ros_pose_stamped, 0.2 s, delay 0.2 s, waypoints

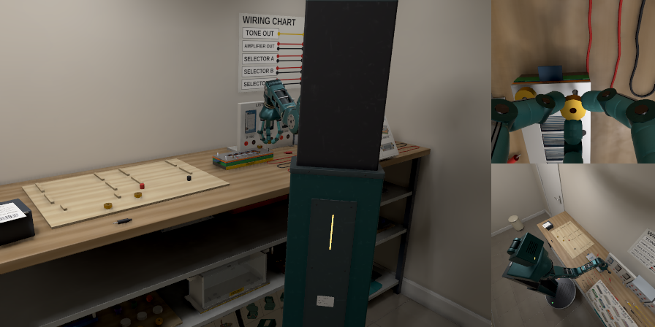R 536 234 90, 0 0 -100, -97 -23 0, 19, tips 0 -18 152, 15 9 152, -15 9 152. Base. Camera -1162 88 503, 95 14 -29, 15 -99 2
pose: {position: {x: 0.5364, y: 0.2344, z: 0.0897}, orientation: {x: -0.784, y: 0.620, z: 0.000, w: 0.002}}
gripper: {position: 0.0187}
thumb: {thumb_x: 0.0000, thumb_y: -0.0176, thumb_z: 0.1520}
index: {index_x: 0.0154, index_y: 0.0089, index_z: 0.1518}
middle: {middle_x: -0.0153, middle_y: 0.0088, middle_z: 0.1516}
base: {forward: 0.0000, left: 0.0000, turn_left: 0.000}

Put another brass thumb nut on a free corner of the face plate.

pose: {position: {x: 0.5310, y: 0.2374, z: 0.0751}, orientation: {x: -0.784, y: 0.620, z: 0.000, w: 0.000}}
gripper: {position: 0.0043}
thumb: {thumb_x: 0.0000, thumb_y: -0.0072, thumb_z: 0.1470}
index: {index_x: 0.0024, index_y: -0.0001, index_z: 0.1439}
middle: {middle_x: -0.0043, middle_y: -0.0002, middle_z: 0.1456}
base: {forward: -0.0001, left: 0.0000, turn_left: 0.000}
